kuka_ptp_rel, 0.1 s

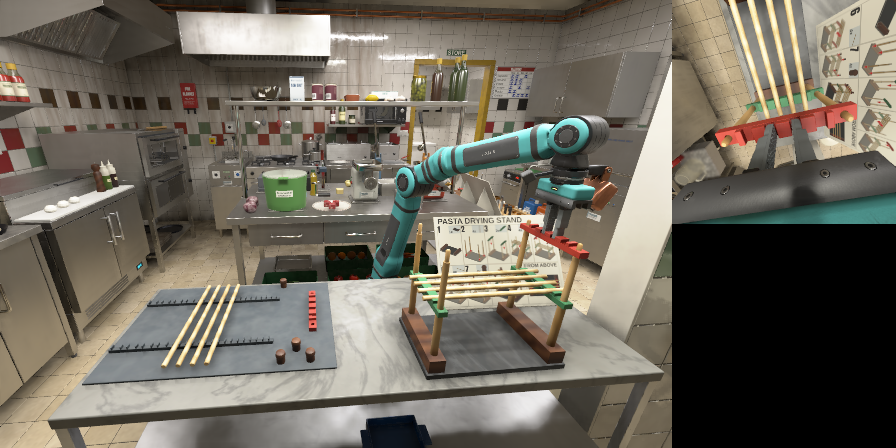R joints -1 12 62 0 106 -70, 747 12 322, 0 0 -100, -94 33 0, 22. Base. Camera 1146 -753 589, -85 40 -34, 42 91 0

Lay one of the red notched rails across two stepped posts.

PTP_REL {A1 0.21, A2 0.19, A3 -1.53, A4 0.00, A5 1.34, A6 -0.22}
